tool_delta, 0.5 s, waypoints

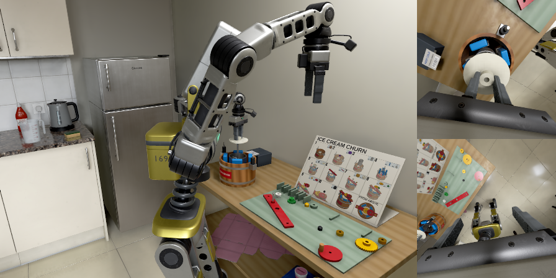R 291 137 825, 0 100 0, -13 0 -99, 110. L 149 464 1491, 0 100 -1, -65 -1 -76, 29. Base. Camera 712, -1 30 95, 100 2 0

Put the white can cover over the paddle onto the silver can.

R500500500 L498499506500500500471 B500500500
